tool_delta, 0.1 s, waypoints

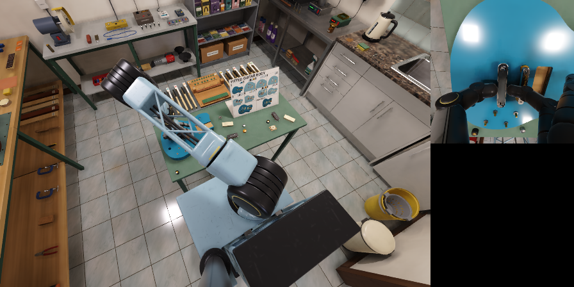R -286 1054 653, 3 100 1, 89 -3 45, 16, tips 0 -21 158, 30 124 157, 0 19 160, -30 124 158. Camera 1117, 0 87 49, 100 0 0

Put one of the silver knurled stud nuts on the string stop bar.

R500500499499501500499t500500500i500499500m500500500r500500501
